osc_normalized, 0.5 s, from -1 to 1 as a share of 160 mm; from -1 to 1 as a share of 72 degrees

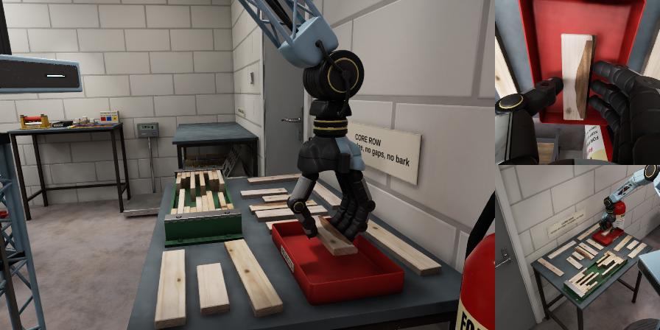R 838 80 78, 0 1 -100, 90 45 0, 41, tips 0 -33 176, 30 31 178, 0 31 178, -30 31 178. Camera 855 -523 336, -27 94 -22, 96 27 -3

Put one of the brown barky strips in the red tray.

[0.011, 0.009, -0.090, 0.006, 0.004, -0.007, 0.66, 0.000, 0.000, 0.000, 0.000, 0.000, 0.000, 0.000, 0.000, 0.000, 0.000, 0.000, 0.000]
